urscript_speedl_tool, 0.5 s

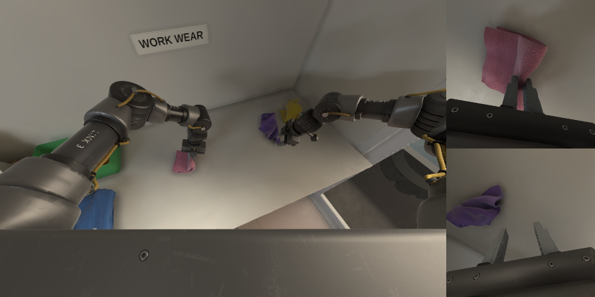R 292 601 460, -18 94 29, -20 26 -95, 47. L -169 684 408, -28 96 -2, 96 28 6, 11. Base. Head 0 56. Camera 746, 0 83 56, 100 0 0

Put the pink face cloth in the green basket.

speedl(in_tool([0.000, 0.000, 0.000, 0.00, 0.00, 0.00]), a=5) # right
rq_move(147) # right
speedl(in_tool([0.001, -0.081, -0.053, -0.20, 0.00, 0.00]), a=5) # left
rq_move(240) # left
set_base([0.000, 0.000, 0.000])
set_head([0.00, 0.00])
